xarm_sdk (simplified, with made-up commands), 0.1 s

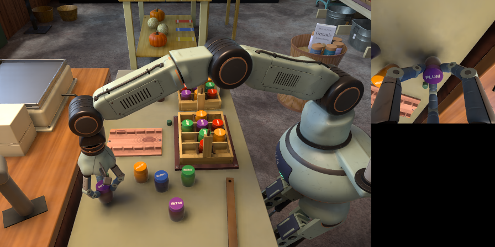R 641 172 67, 1 1 -100, 100 -3 1, 34, tips 0 -25 146, 21 12 146, -22 13 146. Base. Camera 436 700 715, -4 -78 -63, -100 4 1
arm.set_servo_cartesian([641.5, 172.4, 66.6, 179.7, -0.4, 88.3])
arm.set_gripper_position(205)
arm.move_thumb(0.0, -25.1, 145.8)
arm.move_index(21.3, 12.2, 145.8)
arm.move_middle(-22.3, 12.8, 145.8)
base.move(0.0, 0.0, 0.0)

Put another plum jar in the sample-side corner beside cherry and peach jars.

arm.set_servo_cartesian([636.9, 168.4, 102.6, 179.7, -0.4, 78.8])
arm.set_gripper_position(115)
arm.move_thumb(0.0, -7.0, 138.3)
arm.move_index(-1.6, -1.1, 133.6)
arm.move_middle(0.2, -0.5, 133.4)
base.move(0.1, -0.1, 0.0)
